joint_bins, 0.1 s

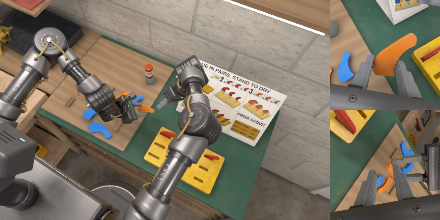R joints 104 7 -123 57 -68 68 81, 562 -86 203, -48 42 -77, -71 33 62, 28. L joints 102 7 -114 120 -60 -41 -23, 520 4 147, 59 -29 -75, -60 -78 -17, 38. Torso joints 775. Base. Camera 160 -327 1116, 38 22 -90, 51 -86 1

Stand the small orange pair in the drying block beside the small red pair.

127 126 124 123 130 136 128 64 127 128 128 128 131 123 122 77 128 128 128 128
